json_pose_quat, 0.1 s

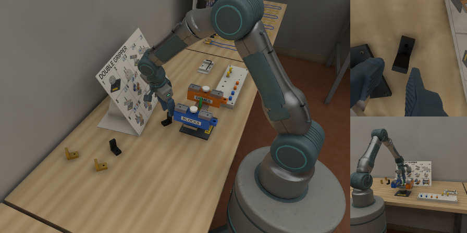R 549 -53 935, -9 -26 -96, 95 -31 0, 34. Base. Camera 10 661 1695, 42 -61 -67, -81 -59 3
{"arm": {"position": [0.549, -0.053, 0.935], "rotation": [0.081, 0.803, 0.580, -0.114], "gripper": 0.034}, "base": [0.000, 0.000, 0.000]}

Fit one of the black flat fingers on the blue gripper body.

{"arm": {"position": [0.548, -0.058, 0.915], "rotation": [0.082, 0.801, 0.583, -0.113]}}
